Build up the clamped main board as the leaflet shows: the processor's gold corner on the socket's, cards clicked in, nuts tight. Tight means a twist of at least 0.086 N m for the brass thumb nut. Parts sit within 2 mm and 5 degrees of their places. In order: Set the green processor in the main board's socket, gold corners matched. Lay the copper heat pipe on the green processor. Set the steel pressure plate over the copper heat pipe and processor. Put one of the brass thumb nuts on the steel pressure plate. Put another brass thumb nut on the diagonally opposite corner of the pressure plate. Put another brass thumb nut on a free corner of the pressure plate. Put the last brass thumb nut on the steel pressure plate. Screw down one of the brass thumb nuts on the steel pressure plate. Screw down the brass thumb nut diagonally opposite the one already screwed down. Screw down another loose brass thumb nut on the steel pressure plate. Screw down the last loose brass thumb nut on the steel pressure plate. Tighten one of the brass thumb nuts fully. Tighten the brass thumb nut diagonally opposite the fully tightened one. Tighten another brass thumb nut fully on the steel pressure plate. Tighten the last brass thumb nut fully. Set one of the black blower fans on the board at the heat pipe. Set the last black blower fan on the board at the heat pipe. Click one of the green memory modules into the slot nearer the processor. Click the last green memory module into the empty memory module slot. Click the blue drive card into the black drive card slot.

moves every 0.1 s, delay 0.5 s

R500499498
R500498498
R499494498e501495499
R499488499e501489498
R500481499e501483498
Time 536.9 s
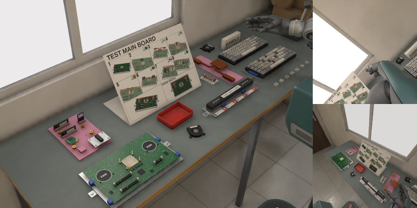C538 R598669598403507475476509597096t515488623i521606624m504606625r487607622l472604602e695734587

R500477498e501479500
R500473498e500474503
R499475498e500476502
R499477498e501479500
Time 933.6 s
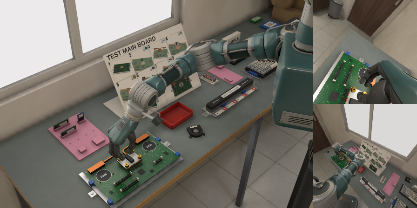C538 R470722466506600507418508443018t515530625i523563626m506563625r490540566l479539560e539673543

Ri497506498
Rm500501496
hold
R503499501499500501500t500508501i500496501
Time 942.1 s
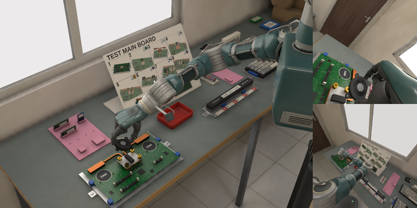C538 R464720476473596494416473454034t515513624i515579626m506545563r490542556l478542551e555684557

R497513493
R499507498
R501503499500500500500
hold
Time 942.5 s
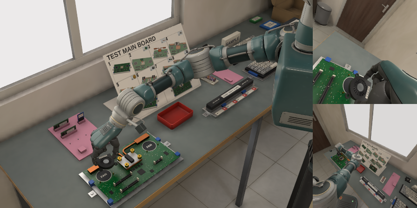C538 R451728464495600499416495446034t515513624i515579626m506545563r490542556l478542551e538676536

Rt502517497r500501500
hold
hold
hold
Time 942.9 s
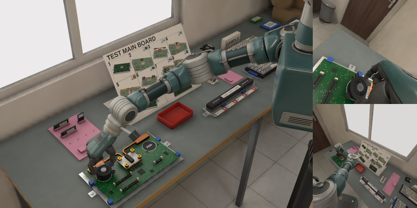C538 R450733461499600500416499445034t515513624i515579626m506545563r490542556l478542551e535676527

R501499500
hold
hold
hold
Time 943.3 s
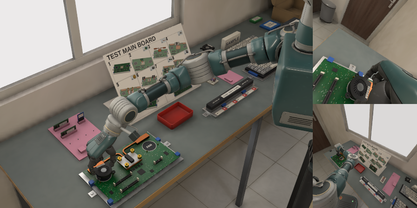C538 R450733461500600500417500445033t516514624i515579626m506545563r490543556l478542551e535676527

R500500499501495501500
R499502499501490502500
R499505498501488502500
R500508498501489501500
R501508498501493501500e498497494
R501507499e498496497
R501504500e498496498
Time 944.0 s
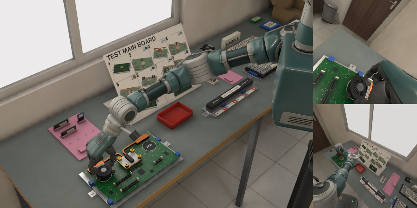C538 R450733461499600501419499441033t516514624i515579626m506545563r490543556l478542551e535676527

R501503499e498497498
hold
hold
hold
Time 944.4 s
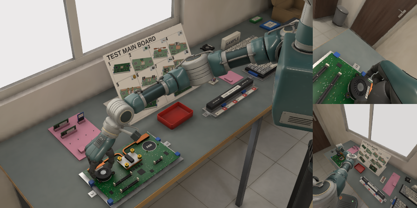C538 R449736461497600502427499431034t516514624i515579626m506545563r490543556l478542551e534676525

Rt501513499i501487498
Rt500504500i500496500
Rt500499500i500501500
Rt500499500
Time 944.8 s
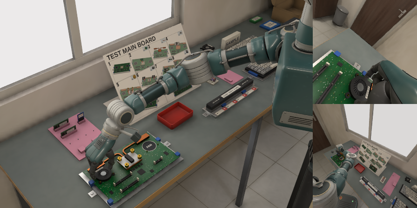C538 R449737461497600502427499431035t516512624i515580626m506545563r490543556l478542551e534674524

Rt500499500i500502500
Rt500498500i500502500
Rt500496500i500505500m500499502r500499501l500499501
Rm500499505r500500503
Rt500498500i500505500m500500506r500499504l500499504
Ri500505499m500500506r500499503l501499504
Ri499506499m500500506r500497504l501499506
Rm500499505r500498504
Ri499506500l500500503
Ri499507500r500500502l500500502
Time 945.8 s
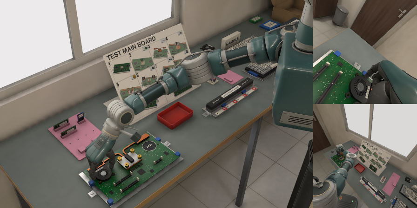C538 R449737461497600502427499431040t516508624i515582626m506544566r490542558l478541552e534674525

Rr500500502
R501499499
R500494499i499507500
R500487499
